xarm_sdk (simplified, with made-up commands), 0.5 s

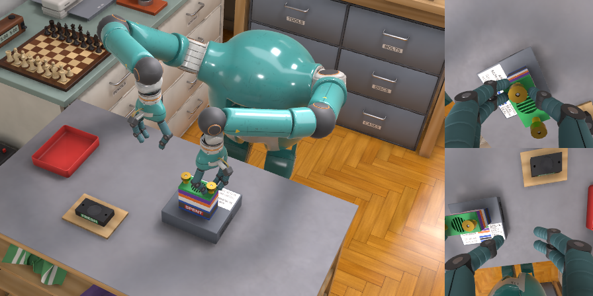R 514 -183 235, 1 0 -100, -24 -97 0, 45, tips 0 -31 145, 12 30 146, -12 30 146. L 560 6 163, 0 1 -100, 79 -61 0, 27, tips 0 22 146, 12 -22 147, -12 -22 147. Base. Camera 1637 357 1366, -70 -21 -68, -32 95 3
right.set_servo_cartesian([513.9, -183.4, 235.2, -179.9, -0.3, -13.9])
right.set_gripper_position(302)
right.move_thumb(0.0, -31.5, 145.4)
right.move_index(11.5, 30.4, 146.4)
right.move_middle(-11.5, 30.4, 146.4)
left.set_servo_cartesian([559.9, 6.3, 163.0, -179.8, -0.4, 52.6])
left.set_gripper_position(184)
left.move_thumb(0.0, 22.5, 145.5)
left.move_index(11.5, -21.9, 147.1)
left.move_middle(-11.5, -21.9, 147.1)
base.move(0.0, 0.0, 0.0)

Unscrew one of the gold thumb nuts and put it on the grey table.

right.set_servo_cartesian([514.0, -183.5, 235.2, -179.9, -0.3, -13.9])
right.set_gripper_position(305)
right.move_thumb(0.0, -31.8, 145.4)
right.move_index(11.5, 30.8, 146.5)
right.move_middle(-11.5, 30.8, 146.5)
left.set_servo_cartesian([560.0, 6.3, 164.6, -179.7, -0.4, 52.6])
left.set_gripper_position(18)
left.move_thumb(0.0, 7.7, 140.7)
left.move_index(11.5, -9.4, 143.7)
left.move_middle(-11.5, -9.3, 143.3)
